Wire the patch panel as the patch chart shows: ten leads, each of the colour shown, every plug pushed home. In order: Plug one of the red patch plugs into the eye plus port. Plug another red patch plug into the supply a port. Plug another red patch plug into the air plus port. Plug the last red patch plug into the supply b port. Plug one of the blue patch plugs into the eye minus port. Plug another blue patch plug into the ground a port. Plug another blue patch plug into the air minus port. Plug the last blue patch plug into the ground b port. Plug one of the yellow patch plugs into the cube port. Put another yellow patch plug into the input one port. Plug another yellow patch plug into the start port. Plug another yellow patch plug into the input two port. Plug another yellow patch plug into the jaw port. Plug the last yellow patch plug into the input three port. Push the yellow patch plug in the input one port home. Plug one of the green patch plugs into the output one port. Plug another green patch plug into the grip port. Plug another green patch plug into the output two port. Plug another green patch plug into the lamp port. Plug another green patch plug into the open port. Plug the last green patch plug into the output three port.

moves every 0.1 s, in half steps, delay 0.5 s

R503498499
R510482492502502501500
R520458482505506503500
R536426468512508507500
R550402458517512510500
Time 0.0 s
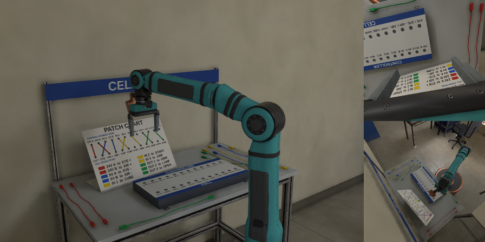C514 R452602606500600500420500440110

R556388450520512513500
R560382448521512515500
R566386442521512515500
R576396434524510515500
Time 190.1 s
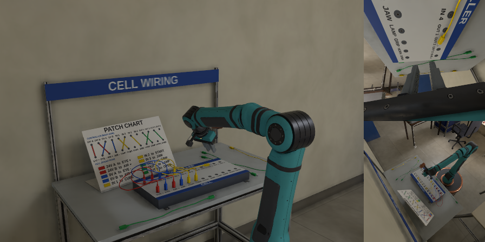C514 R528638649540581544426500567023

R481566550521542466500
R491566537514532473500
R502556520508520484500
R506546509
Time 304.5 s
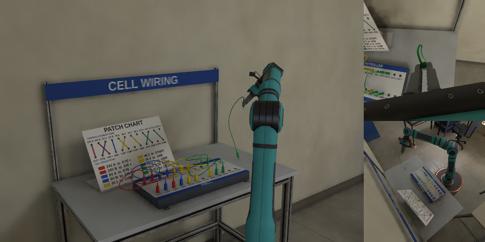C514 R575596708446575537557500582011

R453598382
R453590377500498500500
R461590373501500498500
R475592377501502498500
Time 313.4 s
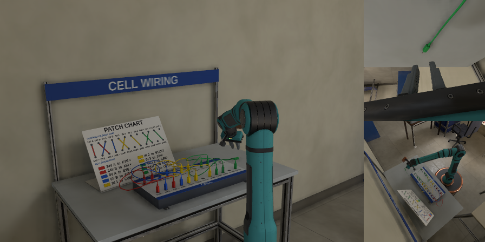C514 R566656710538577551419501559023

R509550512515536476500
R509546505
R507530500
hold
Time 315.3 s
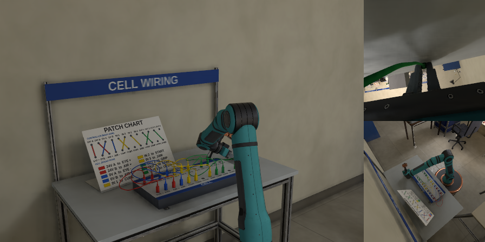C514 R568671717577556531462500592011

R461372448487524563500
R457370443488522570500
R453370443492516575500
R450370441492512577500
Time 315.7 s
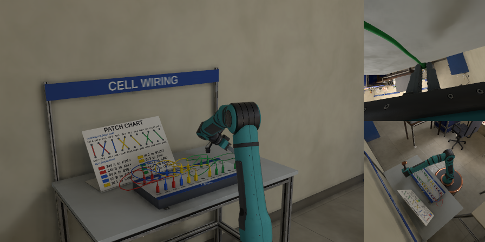C514 R566656713569570519474499596011

R441376436494506578500
R431384425495502577500
R416410408493496576500
R404436392492494575500
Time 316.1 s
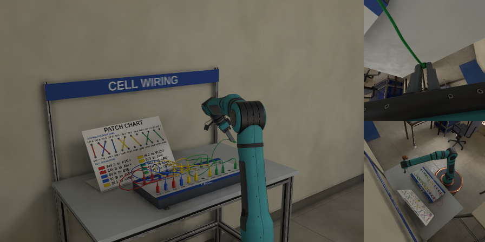C514 R560637705543590508485498599011

R399472382487490572500
R402502384485490566500
R427550408485490554500
R457594441487494541500
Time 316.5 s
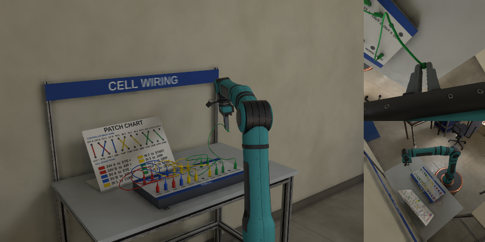C514 R547617691495600503488496599011

R488626474491496530500
R508638495494498522500
R512626503497500517500
R514610504498500511500
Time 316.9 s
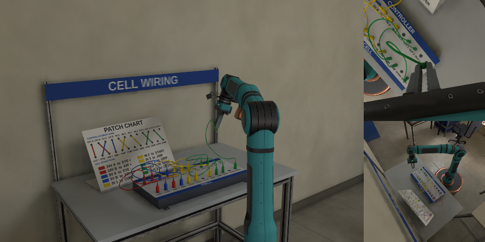C514 R532619673460592495484499599011

R509586501500502507500
R506564499500500504500
R503536499
R501516498
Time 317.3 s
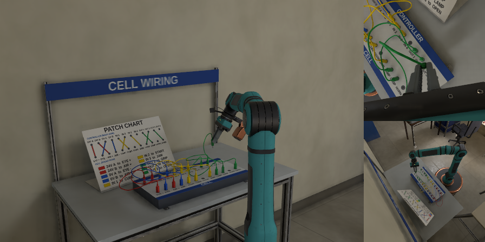C514 R533641673448585490482500598011

hold
hold
hold
hold
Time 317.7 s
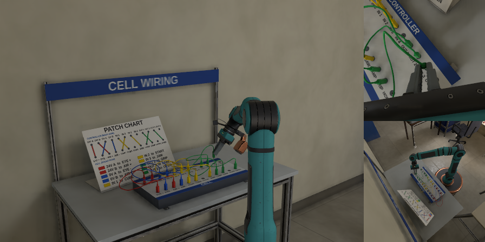C514 R533652673446583490482500598011

R501506498
R500514500
R498518499
R498516499
R499514497
R501512498
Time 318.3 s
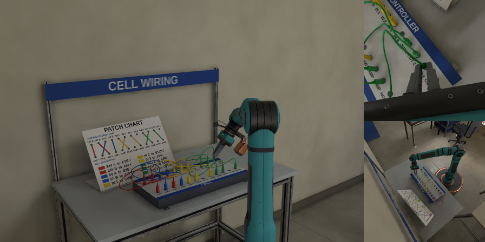C514 R533653673446584490482500598011

hold
hold
hold
hold
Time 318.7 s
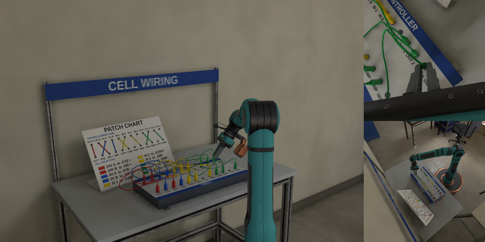C514 R533656673446584490482501598011

R499506497
R499512497
R499516497
R498518499
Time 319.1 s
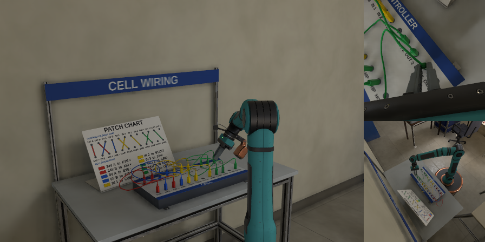C514 R533657673446583490482501598011

R498516499
hold
hold
R498502499
R498496499
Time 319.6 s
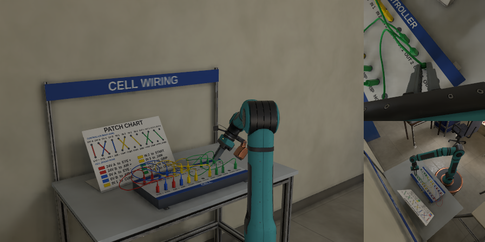C514 R533658673445583490482500598011

R499494497
hold
R501494498502502501500
hold
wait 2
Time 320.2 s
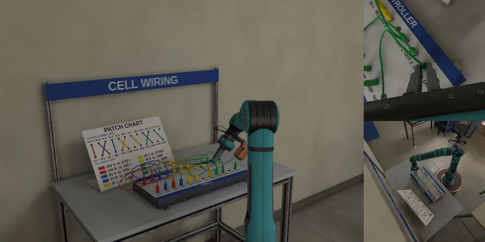C514 R533659673446584489482501598011

R501496498502500501514
R501498498502500501512
hold
hold
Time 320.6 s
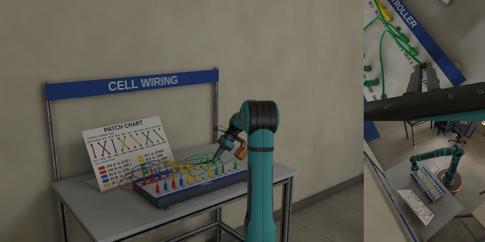C514 R533659673446583490483501598011

hold
hold
hold
hold
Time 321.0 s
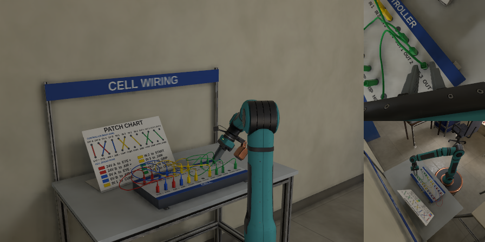C514 R534659673445583490483500598023

R509474501
R520448503
R532414505501506498500
R536390506502516497500
R533366499500530496500
R524352491500542496500
R512344481499552497500
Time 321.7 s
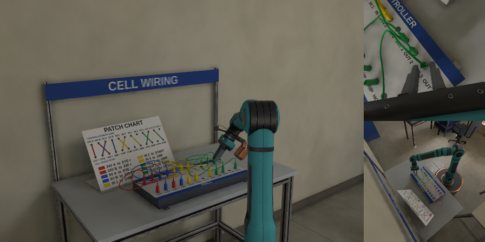C514 R536654674445583491483500599023

R504344470500558500500
R507350455502560501500
R514364438502560501500
R529400410500556500500
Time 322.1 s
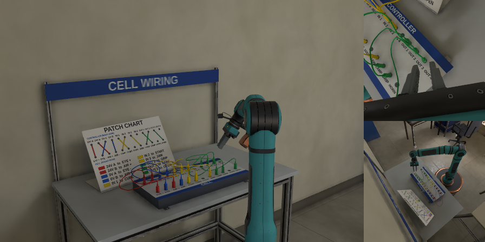C514 R541632674447585501501500600023

R542442390498552496500
R544482386496540495500
R539504402496530495500
R524512437
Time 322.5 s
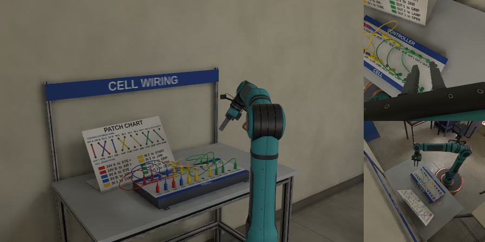C514 R542610668450585517531500595023

R514508469499508497500
hold
hold
hold
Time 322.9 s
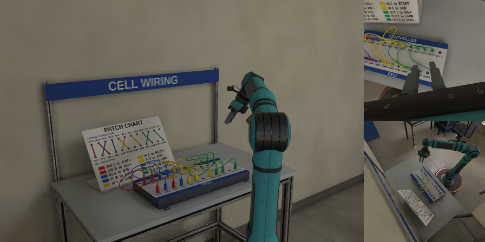C514 R550604649458586528556500583023

R500498496500500500540
R499498497500500500540
R499498497500500500540
R501498498500500500540
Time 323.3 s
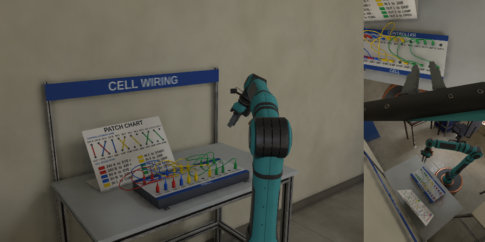C514 R551605647459586529558500582023

R501498498500500500537
hold
hold
hold
hold
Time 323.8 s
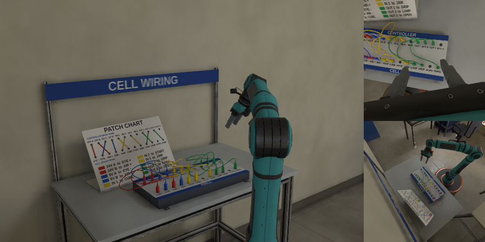C514 R551605647459587529558500582094

hold
hold
hold
hold
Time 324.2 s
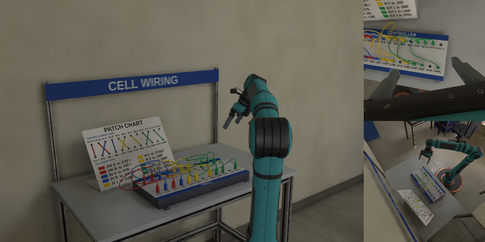C514 R551605647459587529558500582110

hold
hold
hold
hold
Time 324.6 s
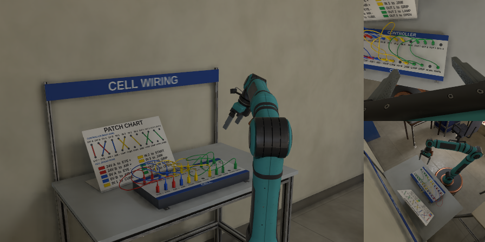C514 R551605647459587529558500582110

hold
hold
hold
hold
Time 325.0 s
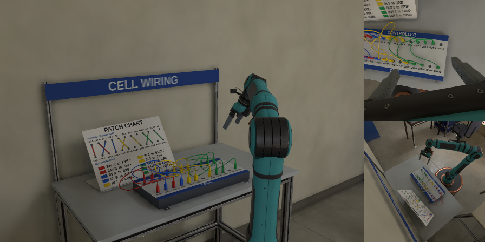C514 R551605647459587529558500582110

done
